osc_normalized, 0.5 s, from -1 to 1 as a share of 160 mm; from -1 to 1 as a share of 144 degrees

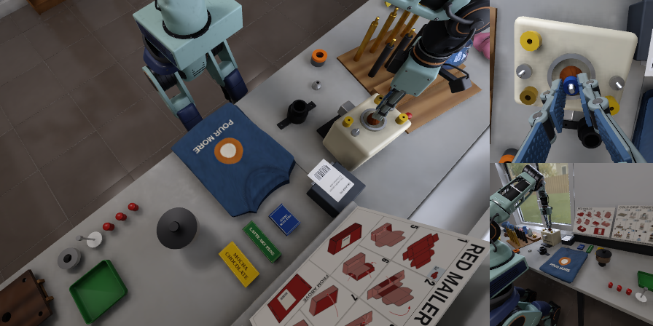R 621 189 205, 1 -1 -100, 27 -96 1, 19. Base. Camera 651 -308 759, -29 22 -93, 68 73 -4

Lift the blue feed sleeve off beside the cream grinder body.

[0.079, -0.154, 0.208, 0.000, 0.000, 0.000, 0.81, 0.000, 0.000, 0.000]
